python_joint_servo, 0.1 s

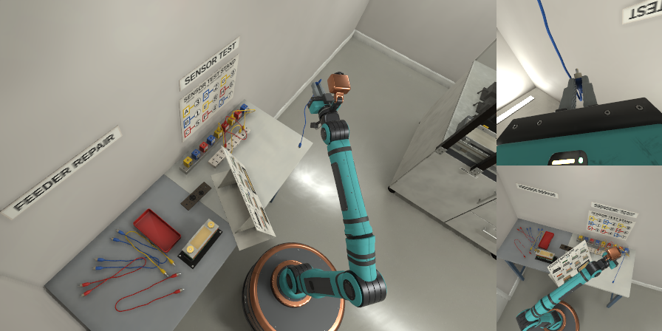R joints 37 -16 87 -7 17 8, 538 -369 576, 78 -63 4, 63 78 2, 12. Camera 302 538 1339, 22 -48 -85, -77 -62 15
arm.servo_j([0.645, -0.284, 1.516, -0.129, 0.296, 0.145])
arm.gripper.move(0.012)

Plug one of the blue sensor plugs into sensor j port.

arm.servo_j([0.720, -0.265, 1.614, -0.161, 0.309, 0.172])
arm.gripper.move(0.000)
